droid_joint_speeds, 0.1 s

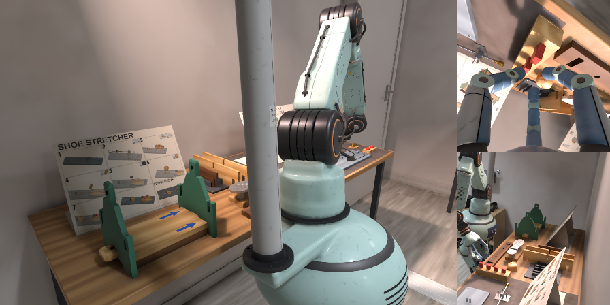R joints 75 40 112 72 42 133, 243 -448 101, 57 1 -82, 0 100 1, 29, tips 0 -22 146, 19 11 147, -19 11 147. Torso joints 299. Base. Camera -367 546 510, 72 -63 -30, -66 -75 -1

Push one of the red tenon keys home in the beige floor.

[0.04, 0.30, -0.10, 0.18, -0.04, -0.28, 0.80, 0.000, 0.000, 0.000, 0.000, 0.000, 0.000, 0.000, 0.000, 0.000, 0.000, 0.000, 0.000, 0.00]
